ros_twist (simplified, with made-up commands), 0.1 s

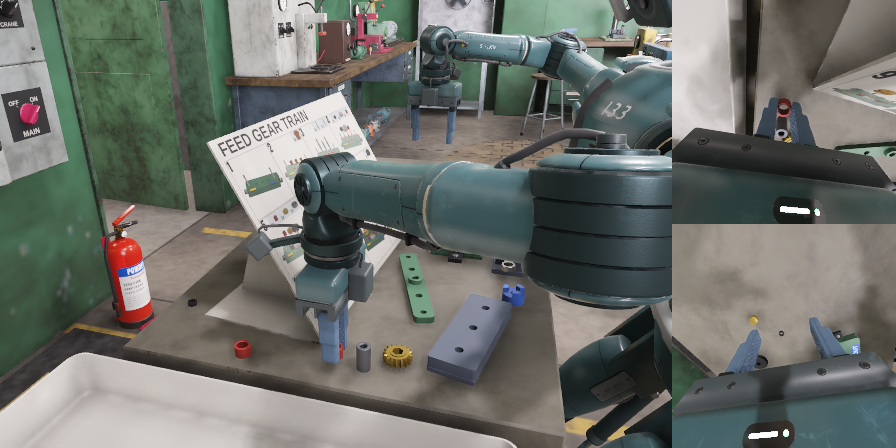R 410 -380 988, 0 0 -100, -99 16 0, 68. L 429 311 889, 0 0 -100, -4 -100 0, 19. Base. Camera 260 812 1274, 29 -88 -39, -95 -30 -2

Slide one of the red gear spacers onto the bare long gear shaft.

right_twist: {linear: {x: 0.000, y: 0.000, z: 0.000}, angular: {x: 0.00, y: 0.00, z: 0.00}}
right_gripper: {position: 0.068}
left_twist: {linear: {x: -0.014, y: -0.217, z: 0.054}, angular: {x: -0.01, y: -0.01, z: -0.43}}
left_gripper: {position: 0.000}
cmd_vel: {linear: {x: 0.000, y: 0.000}, angular: {z: 0.00}}
